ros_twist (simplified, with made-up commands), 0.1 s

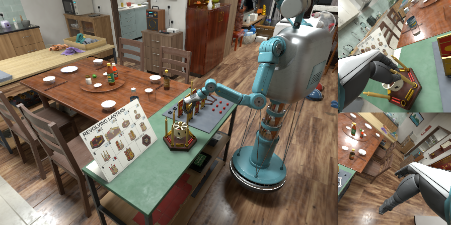R 460 -109 691, 0 0 -100, 100 0 0, 96, tips 15 -12 123, 21 106 124, 4 106 125. L 259 641 186, 7 2 -100, -57 -82 -6, 4, tips 16 -40 125, 21 -62 127, 4 -56 125. Base. Camera -550 1433 927, 65 -51 -55, -62 -79 0

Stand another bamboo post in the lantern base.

right_twist: {linear: {x: 0.000, y: 0.000, z: 0.000}, angular: {x: 0.00, y: 0.00, z: 0.00}}
right_gripper: {position: 0.096}
right_thumb: {thumb_x: 0.000, thumb_y: 0.000, thumb_z: 0.000}
right_index: {index_x: 0.000, index_y: 0.000, index_z: 0.000}
right_middle: {middle_x: 0.000, middle_y: 0.000, middle_z: 0.000}
left_twist: {linear: {x: 0.002, y: 0.001, z: -0.017}, angular: {x: 0.03, y: -0.02, z: 0.00}}
left_gripper: {position: 0.000}
left_thumb: {thumb_x: 0.000, thumb_y: 0.000, thumb_z: 0.000}
left_index: {index_x: 0.000, index_y: 0.000, index_z: 0.000}
left_middle: {middle_x: 0.000, middle_y: 0.000, middle_z: 0.000}
cmd_vel: {linear: {x: 0.000, y: 0.000}, angular: {z: 0.00}}
